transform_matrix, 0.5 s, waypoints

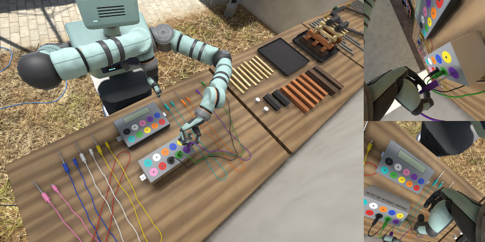R 445 66 1034, 92 2 -40, -39 26 -88, 11, tips 14 23 91, 15 56 92, 5 37 63. L 662 92 986, 82 -28 -51, 37 93 8, 2, tips 15 -28 90, 15 -49 92, 5 -38 53. Base. Camera 794 -104 1584, -35 32 -88, 46 88 14
right matrix: -0.085 -0.389 0.917 0.445 -0.964 0.263 0.022 0.066 -0.250 -0.883 -0.398 1.034; gripper: 0.011; thumb: 0.014 0.023 0.091; index: 0.015 0.056 0.092; middle: 0.005 0.037 0.063
left matrix: -0.446 0.369 0.815 0.662 0.251 0.926 -0.282 0.092 -0.859 0.079 -0.506 0.986; gripper: 0.002; thumb: 0.015 -0.028 0.090; index: 0.015 -0.049 0.092; middle: 0.005 -0.038 0.053
base: 0.000 0.000 0.000

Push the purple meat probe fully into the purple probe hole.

right matrix: -0.086 -0.387 0.918 0.444 -0.964 0.266 0.022 0.066 -0.252 -0.883 -0.396 1.034; gripper: 0.010; thumb: 0.014 0.023 0.090; index: 0.014 0.056 0.091; middle: 0.005 0.036 0.062
left matrix: -0.447 0.369 0.815 0.661 0.252 0.926 -0.281 0.092 -0.858 0.080 -0.507 0.972; gripper: 0.000; thumb: 0.017 -0.043 0.083; index: 0.018 -0.034 0.082
